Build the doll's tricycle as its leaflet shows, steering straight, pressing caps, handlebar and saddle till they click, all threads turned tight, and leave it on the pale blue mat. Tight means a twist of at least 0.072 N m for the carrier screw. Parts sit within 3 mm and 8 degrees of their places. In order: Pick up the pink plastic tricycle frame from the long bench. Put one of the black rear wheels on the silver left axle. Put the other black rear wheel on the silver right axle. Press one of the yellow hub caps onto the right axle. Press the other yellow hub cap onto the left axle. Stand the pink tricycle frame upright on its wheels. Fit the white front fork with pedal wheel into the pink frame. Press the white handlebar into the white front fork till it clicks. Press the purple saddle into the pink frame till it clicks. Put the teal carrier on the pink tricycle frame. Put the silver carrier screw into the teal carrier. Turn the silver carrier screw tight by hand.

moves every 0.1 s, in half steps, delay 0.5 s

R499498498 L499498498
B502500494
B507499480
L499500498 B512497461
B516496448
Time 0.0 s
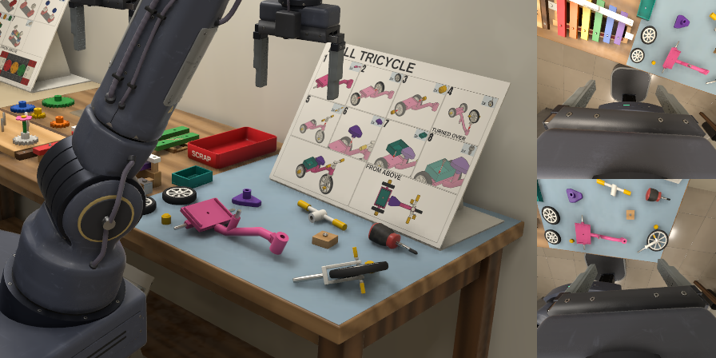C522 R513589564500600500587500450110e486528490 L434588614500600500587500450110e366523574

B518496443
B518496445
B514497457
L496498498 B508498475
hold
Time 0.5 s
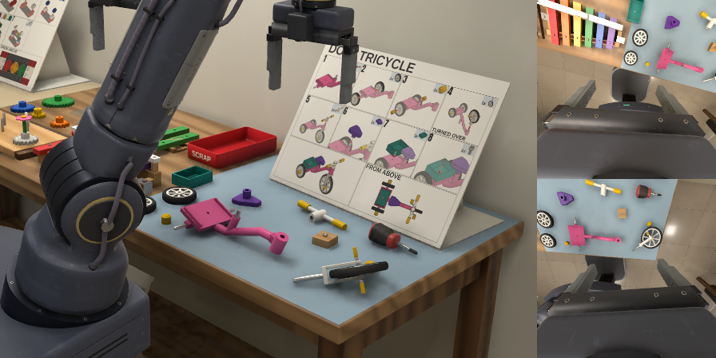C522 R521589556500600500581500442110e487528485 L447588613500600500581500442110e376523580

hold
hold
R498500501
hold
hold
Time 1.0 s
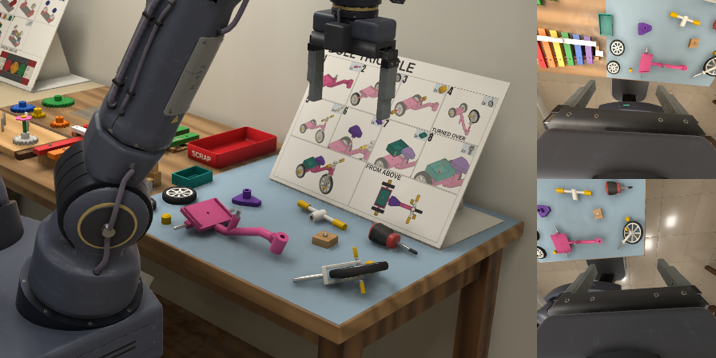C522 R530589543500600500573500432110e487527478 L465588610500600500573500432110e390523587

hold
L502514493503500503460
L506534485505500506460
L513560474509500511460
L518580465511502514500
L523596458513502516469
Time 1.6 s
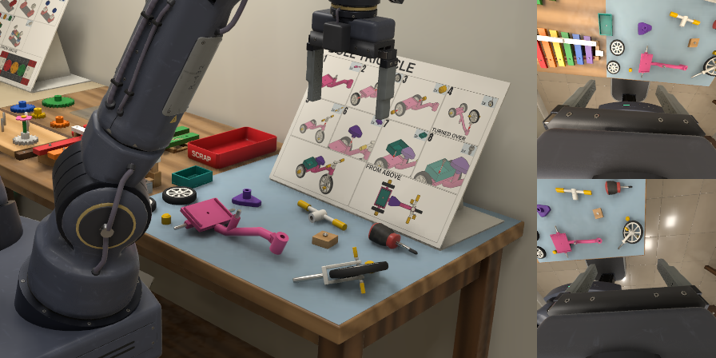C522 R530589544500600500573500432110e487528478 L464588610500600500573500432110e390523587

L523602456514502517500
L523602456514500517500
L523602456514500517500
L523602456514502517500
L523598458514502517500
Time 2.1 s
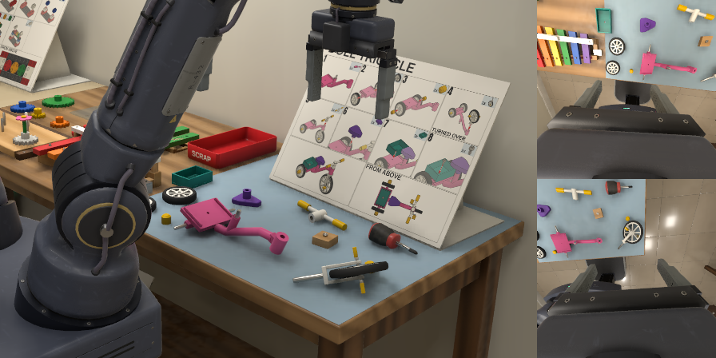C522 R530589544500600500573500432110e487528478 L468602604491599507572512432073e401525585

L516590466511502514500
L508578475509500511500
L500552487505500506500
L497530497
L497512500
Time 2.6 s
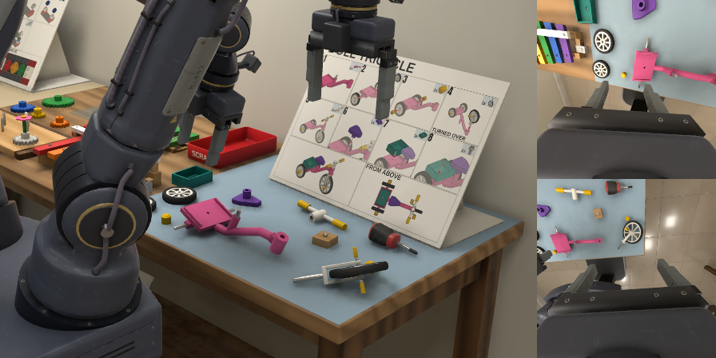C522 R530589544500600500573500432110e487528478 L475630592474595520568532434064e426535577

L497504500
hold
hold
hold
hold
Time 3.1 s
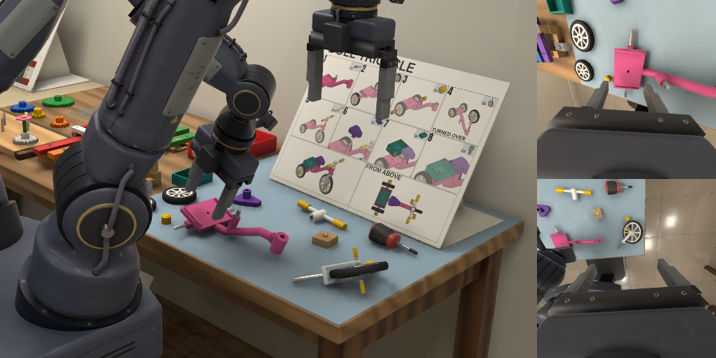C522 R530589544500600500573500432110e487528478 L477646588467591525565541436064e436542573

hold
L496496501
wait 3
L497504500
L494508502
L491514505
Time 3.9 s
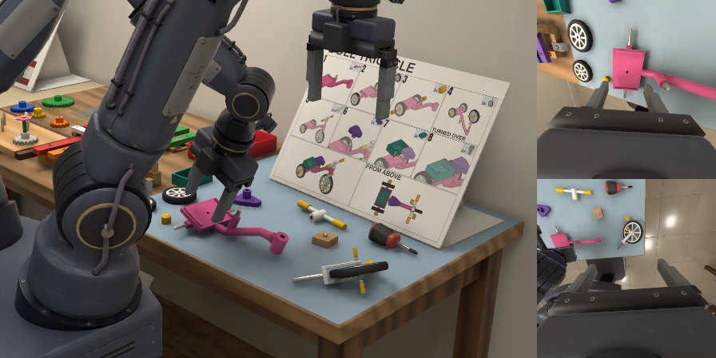C522 R530589544500600500573500432110e487528478 L477646588467591525565541436064e435542573

L491518508502500499500
L491522508
L492520506
L491518505
L493512503
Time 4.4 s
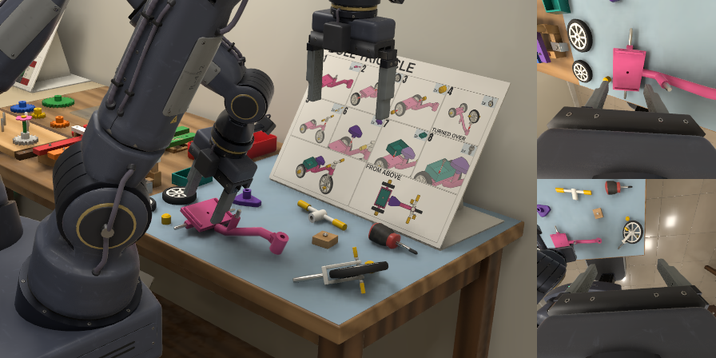C522 R530589544500600500573500432110e487528478 L476647588467591525565541436064e436542574

hold
hold
L500498500500500500480
hold
hold
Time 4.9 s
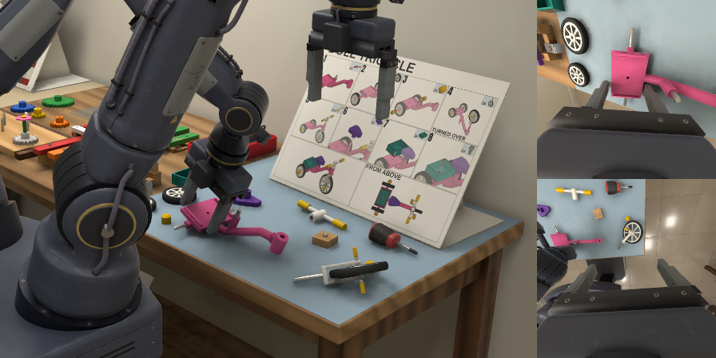C522 R530589544500600500573500432110e487528478 L474653590468591526565541436064e437544574

hold
hold
hold
hold
hold
R485508510500498500468 L497486500
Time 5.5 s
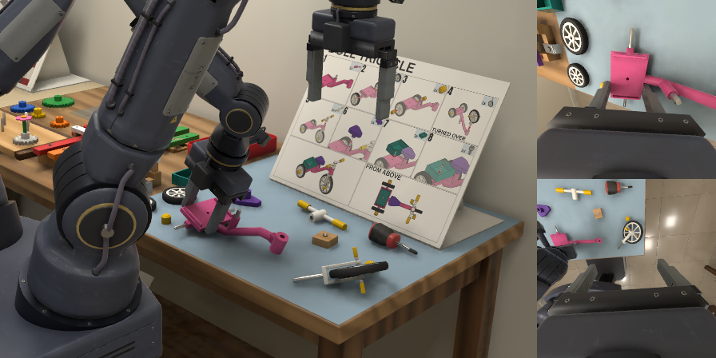C522 R530589544500600500573500432110e487528478 L474653590467591526565541436055e437544574

R469518519 L497470500
R449534536500496500500 L494450502500502500500
R432546549500492500500 L491438508499504498500
R420556557500492500500 L475442523497514497500
R417558559502492499500 L459456541493524495500
R414560562502492499500 L439474562489534493500
R416558562500492500500 L428490573488542492500
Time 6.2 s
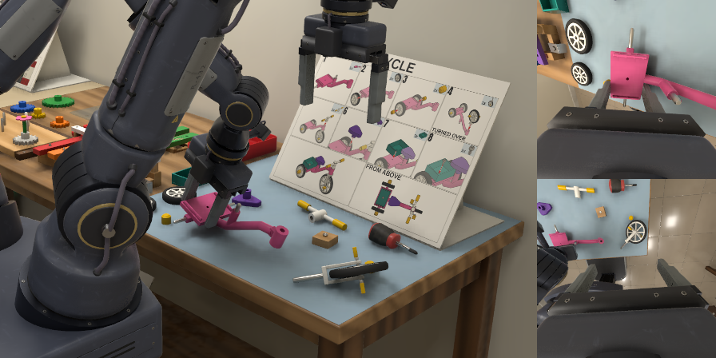C522 R525593548500600500574500433099e488528479 L474647590468591526564541436055e434541574

R415558563500492500500 L423498580487546490500
R416554562501492502500e536524571 L422498578487546490500
R416552565503494500500e533528579 L423492577485546491500
R414552569503494500500 L423484580484548493500
R413550567500494500500 L424474581483546495500
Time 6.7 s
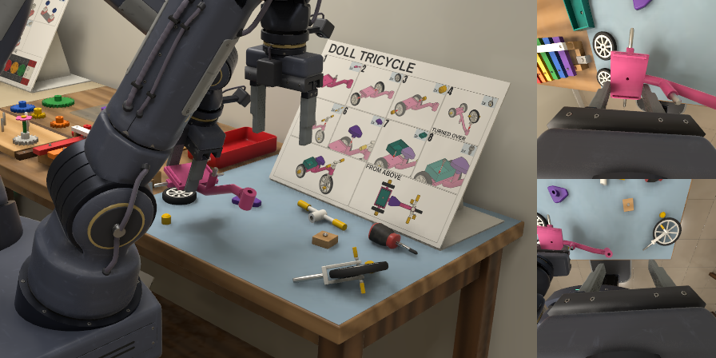C522 R503609564500600499579499439078e495530489 L462638603479594526548533419055e415530583

R417548566500496500500 L427466579486546498500
R417550566500496500500 L429460578484546500500
R417550566503494500500 L430460576484546500500
R415552566503494500500e476542598 L432460575484544500500
R416552565503494500500e470546596 L439462567486540501500
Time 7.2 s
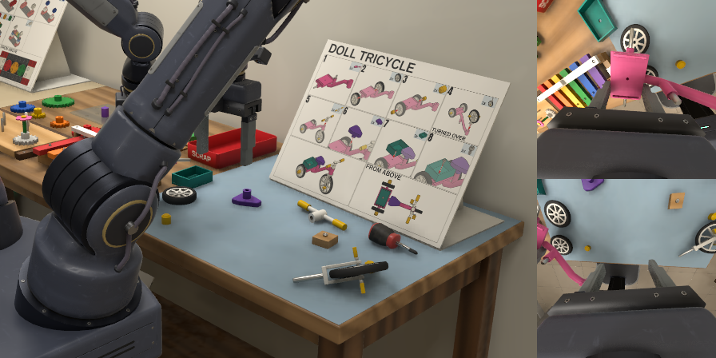C522 R481623582500600500583500444078e502537511 L442635624496598517511517402055e388526595

R419552565e460546594 L454470552490532500500
R425550560500496500500e454546583 L469480532493522501500
R443548544500496500500 L486490514497512500500
R461548528
R481536515503498500500
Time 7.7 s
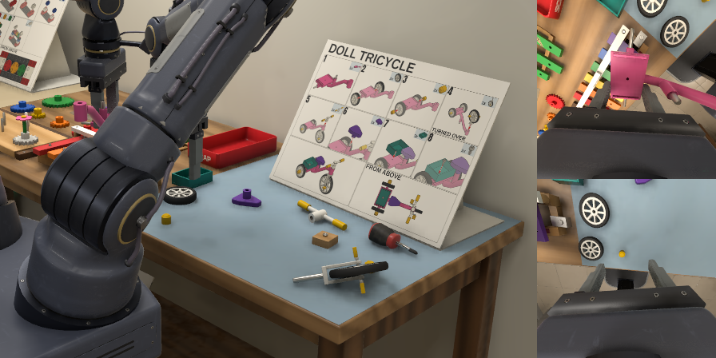C522 R459638600500600500585500448078e496547538 L424625645501600503471503404055e373527598

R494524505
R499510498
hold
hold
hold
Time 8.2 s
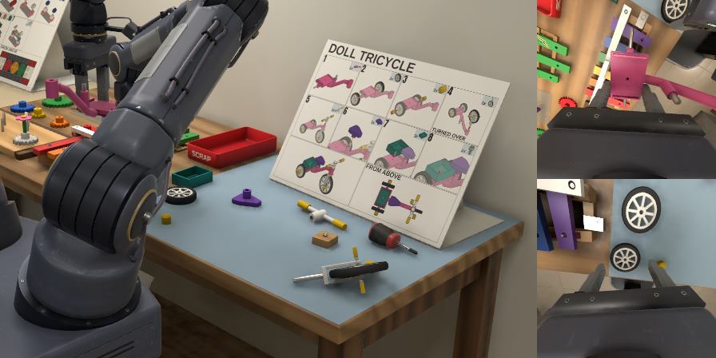C522 R445651611501600499587499450078e486557554 L420622650501600500461500408055e372528599

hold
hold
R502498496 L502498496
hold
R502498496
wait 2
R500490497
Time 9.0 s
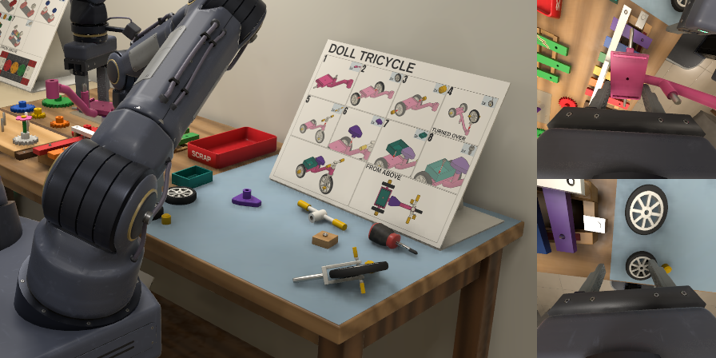C522 R445652611500600500587500450078e486558555 L420623650501600500461500408055e372528599

R501480494500494500500
R504474489500482500500 L499496498500500503500
R510474484500466500500
R517482479500450500500 L500498500
R517494473500442500500e536508484
R514510476500450500500e532514492
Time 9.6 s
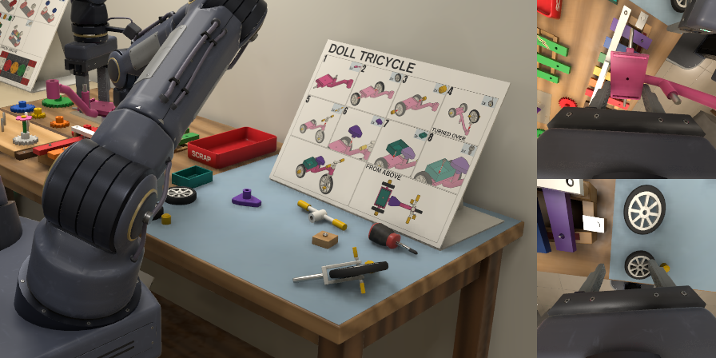C522 R445650611500600500588500452078e487557554 L420623650501600500461500408055e372528599

R510522484500464500500
R505524491500480500500
R502520493
R499512496
hold
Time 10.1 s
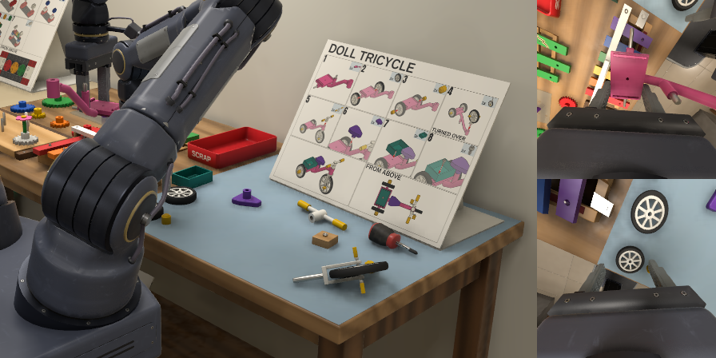C522 R449648606500600500600500491078e493557550 L420622650500600500461500408055e373528599

hold
hold
R502508499
R502518499
R502524499
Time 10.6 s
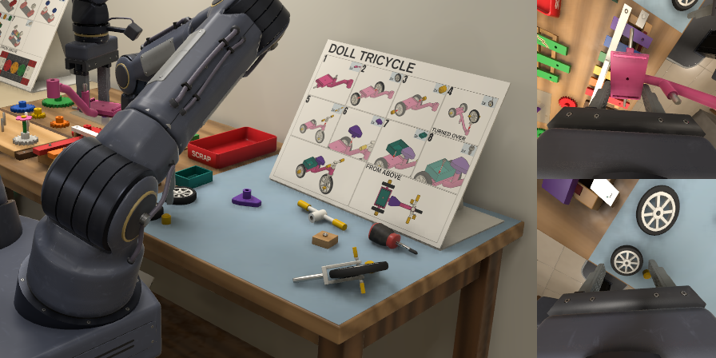C522 R450652605500600500600500500078e494559551 L420623650500600500461500408055e373527599

R500522497
R500514497
hold
hold
R500498497500500500474
hold
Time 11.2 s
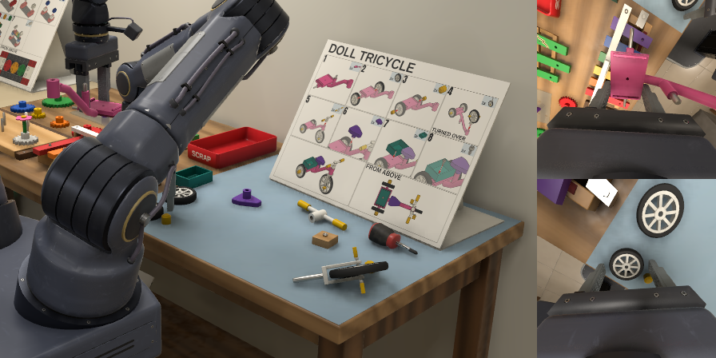C522 R450657605500600500600500500078e494561552 L420623650500600500461500408055e373527599

hold
hold
hold
hold
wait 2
R499486498
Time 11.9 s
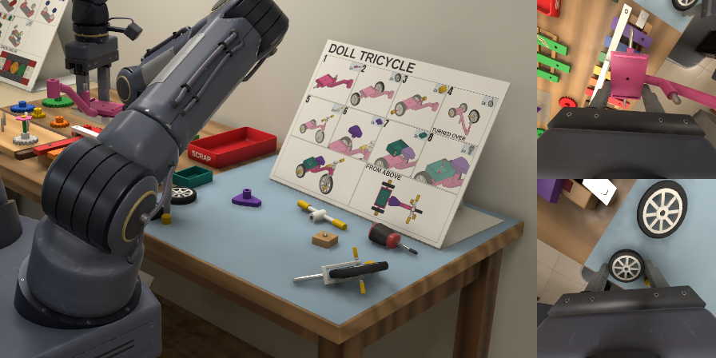C522 R450657605500600500600500500063e494561553 L420623650500600500461500408055e373527599

R500470497500500503500
R505454496499504508500
R510450497495512517500 L501498494
R519454498489522532500 L505498491
R525464496487528544500e570536462 L513498484
R532470495484534551500e579550457 L526498474
R532474495483538555500 L535496464
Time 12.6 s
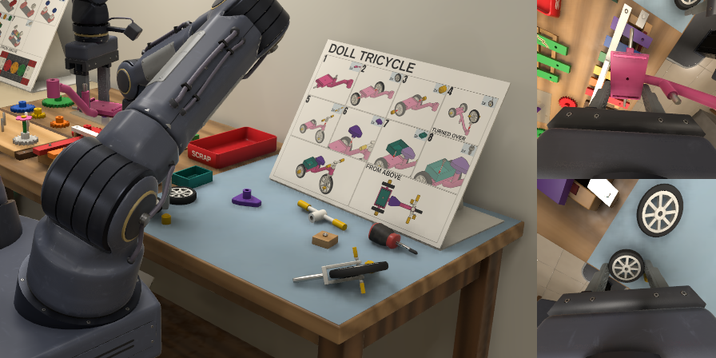C522 R450652605498600500600502499063e495559550 L420623650500600500461500408055e373527599

R532472498482538558500 L543496458
R533472499482538558500 L548498454
R536472500482538558500 L549498453
R537470501482538558500 L548498454
R537468504484538557500e545570451 L548498454
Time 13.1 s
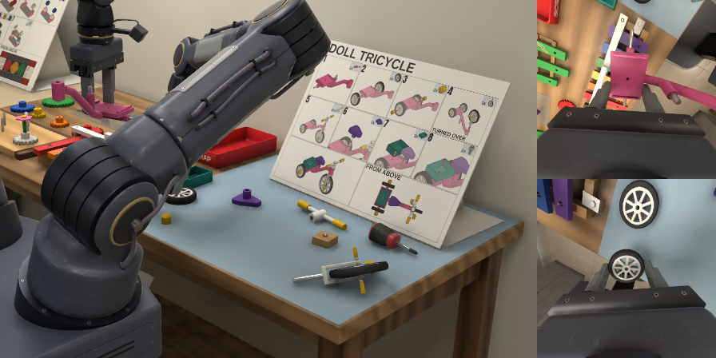C522 R457642604458591494587538470063e512567539 L425622645500600500461500408055e374527599

R539468504482538558500e541576449 L546498452
R539468504481538556500e534570450 L546498452
R541468506481538556500 L548498454
R539468507484538554500 L546498455
R537470508486536552500 L541498459
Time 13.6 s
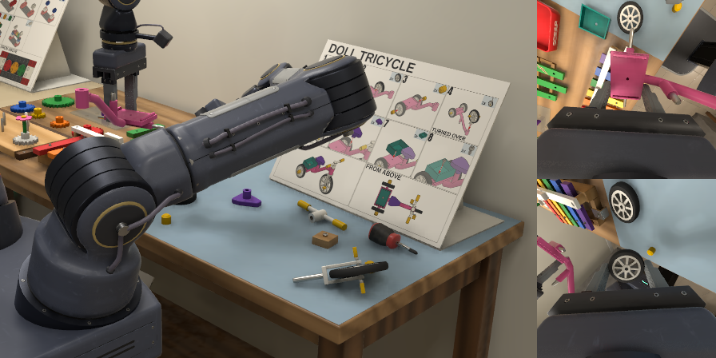C522 R466634605417556505541566438063e527584527 L438622633500600500461500408055e378527598

R522476508488528543500 L531498468
R503484510491518528500 L519498479
R490490510496510514500 L508498491
R485496507
hold
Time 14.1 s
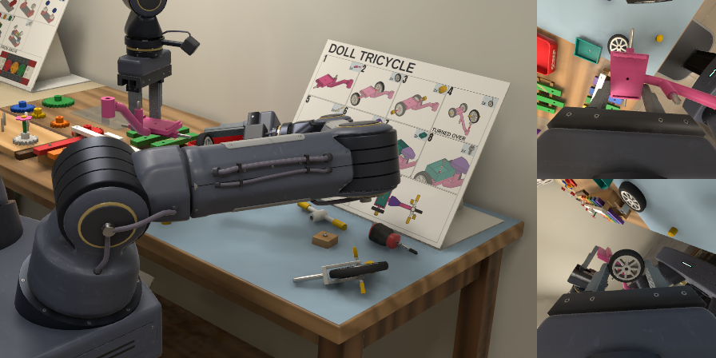C522 R478626607406512531482561423063e534600513 L451622622500600500461500408055e385527598

R496498501500500500500
R497498500
hold
hold
hold
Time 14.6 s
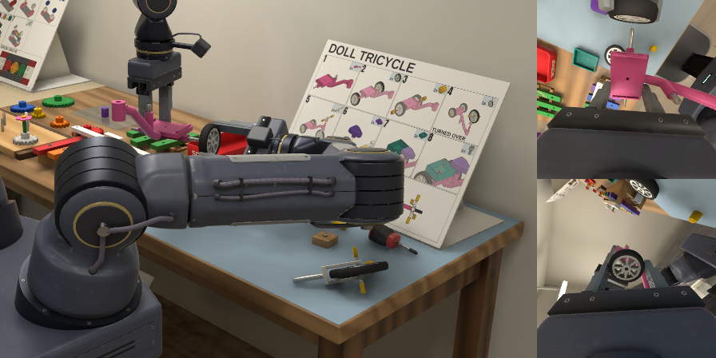C522 R477624609408501539468555423063e534604510 L453622619500600500461500408055e387527598

hold
R497500500 L497498500
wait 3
R496498498
R492496499
R490496500
R491498502
R491498502
R491498502
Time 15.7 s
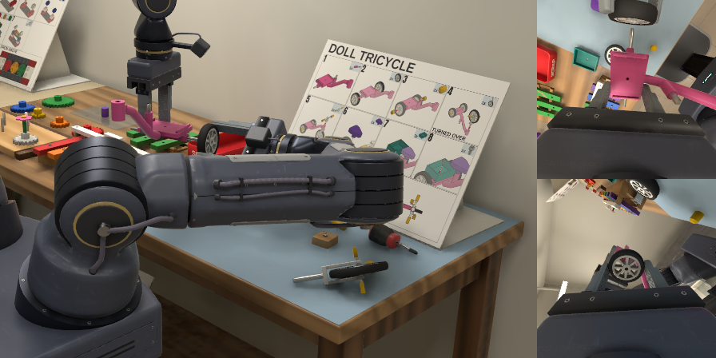C522 R476624610408501539468555423063e534605511 L453622619500600500461500408055e387527598

R488498502
R488500502
R487498503
R490498503
R490498503
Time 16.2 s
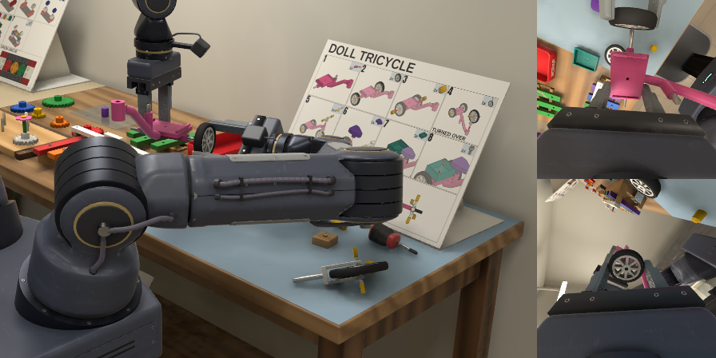C522 R474624610408501539468555423063e534604511 L453622619500600500461500408055e387527598

R488500504
R487500503
R488498502
R490498503
R490498503
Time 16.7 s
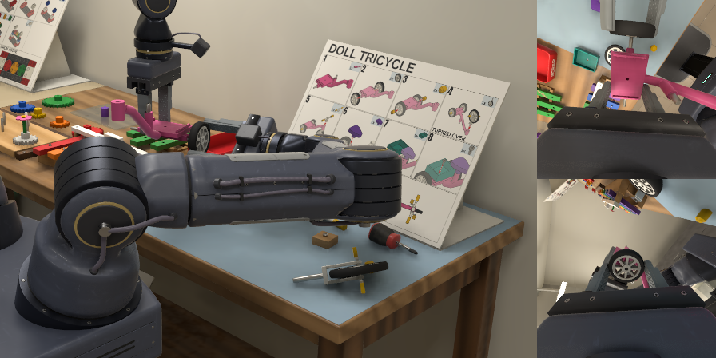C522 R472624611408501539468555423063e534604513 L453622619500600500461500408055e387527598

R490498503
R488498502e498510507
R488498502
R488498502
R499498498 L499498498500500500500
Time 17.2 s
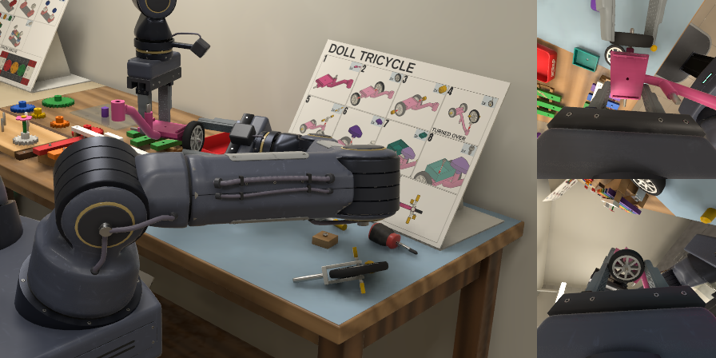C522 R469624612408501539468555423063e533605514 L453622619500600500461500408055e387527598

R500498497 L500498497
hold
hold
hold
hold
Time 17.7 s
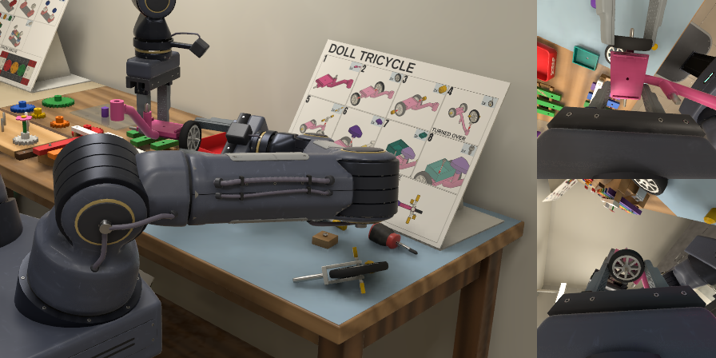C522 R468624613408501539467555423063e533606514 L452622620499600500461500408055e387526598

R499498498500500500513
hold
hold
hold
hold
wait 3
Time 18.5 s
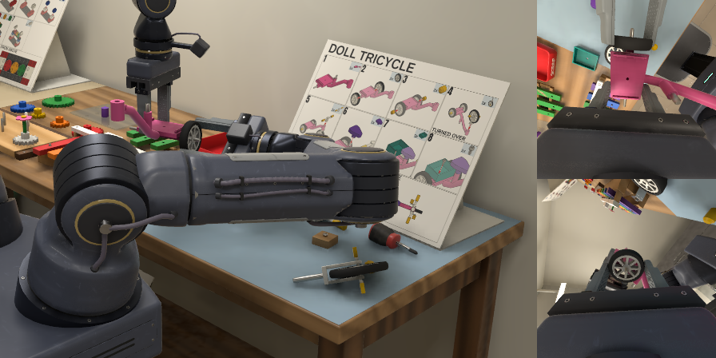C522 R468624613408501539468555423074e533606514 L453622619499600500461500408055e387526598

L497498500
L496498501500496500500
R502498496 L488496510500484500500
R512498493 L476494522499466498500
R521502491499500496500 L462492536499446498500
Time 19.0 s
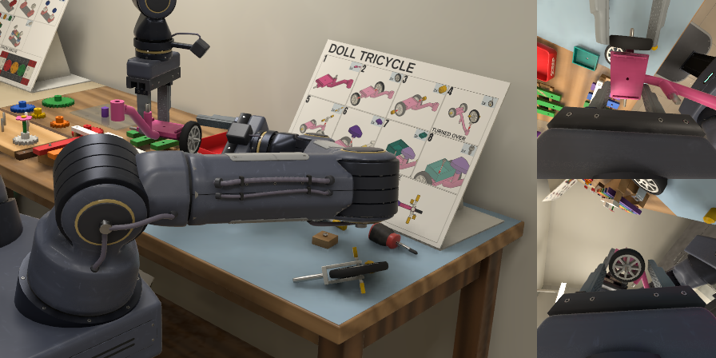C522 R469624613408501539468555423076e533606514 L453622619499600500461500408055e387526598

R522508492497498484500 L451488547500428500500
R512518498494494467503 L444488555500418500500
R493528508487490449500 L440488559500414500500
R480536516484488436500 L440488559501414502500
R475538523484488428500 L441488558501412502500
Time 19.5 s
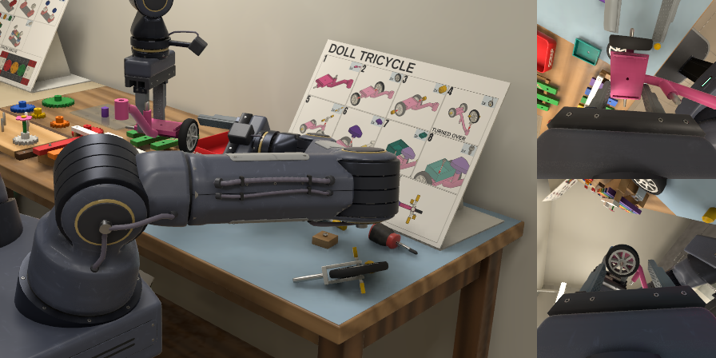C522 R470624612408501539468555423076e534605513 L449622623500600499479499402055e384526597

R478538523484488426500 L444490555500412500500
R479536522485488427500 L453492550500416500500
R481536521484488428500e412416576 L464496544500416500500
R481534521482486427500e399430579 L477502539500414500500
R483532521484486428500e389444579 L489504534502414499500
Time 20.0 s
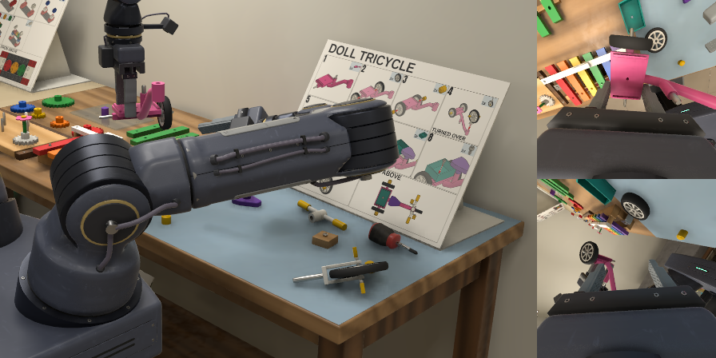C522 R470631614414542530497554416079e527581524 L435619638499600499553500415055e379525596

R483530521485488427500e380458578 L497506531503412500500
R488532517487490439500e395480567 L497508528501414502500
R492534512491492453500e417498554 L497508528500414500500
R497534505495494471500 L500508528502416499500
R497530500497498487500 L500508526502418499500
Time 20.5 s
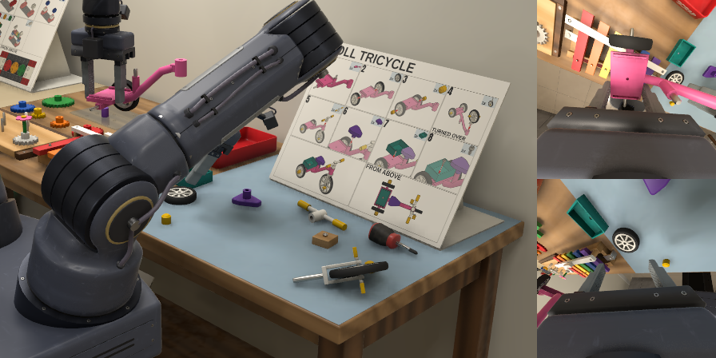C522 R465641620458590511537528412079e503559544 L425619651500600499598500479055e380526597

R500520497499500496500 L499506521502432499500
L500504516503450500500
L499500508501472502500
hold
L499498498500498500500
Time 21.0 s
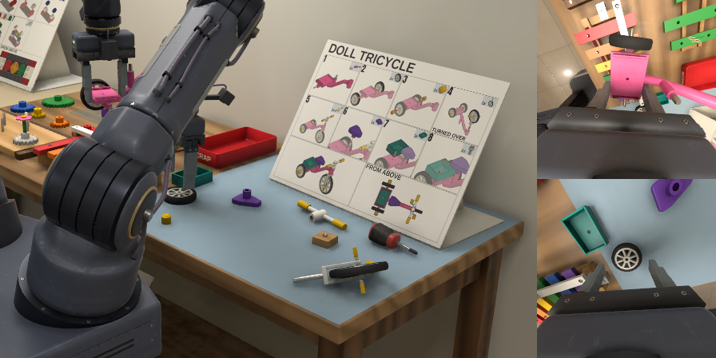C522 R463650624499600500550501414079e484558556 L424621660500600499583500555055e387528600

hold
hold
hold
L502496496
hold
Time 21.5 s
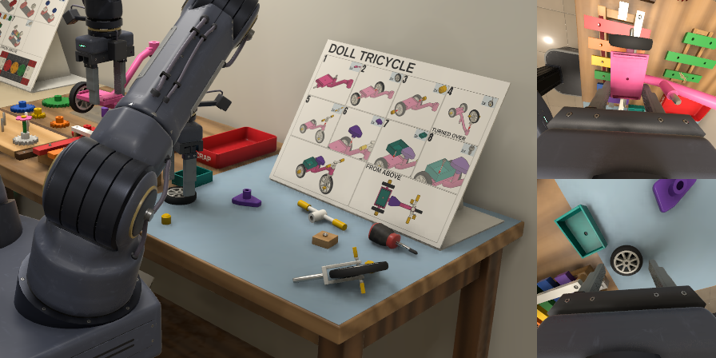C522 R463652624500600500550500413079e484558557 L424622663500600500562500579055e390529601

L502496496
R500498497
hold
hold
R500508497
R502518499
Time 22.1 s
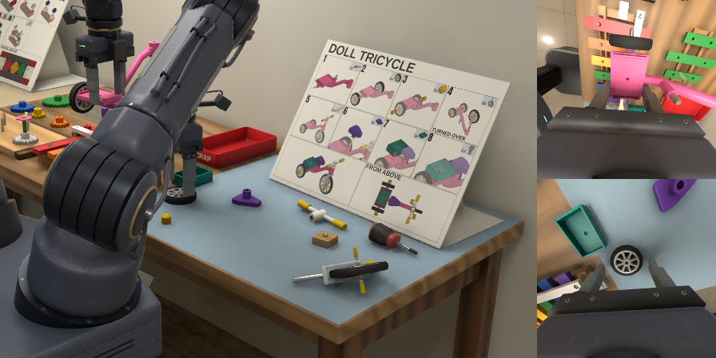C522 R463652624500600500550500413079e484558557 L424622663500600500562500579055e390529601

R503524497
R503522497
R500514497
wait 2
R500498497500500500473
hold
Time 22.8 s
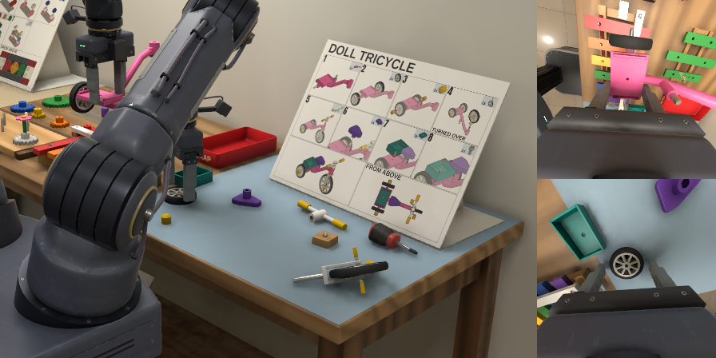C522 R463656624500600500550500413079e484560558 L424622663500600500562500579055e390529601

hold
hold
hold
hold
hold
hold
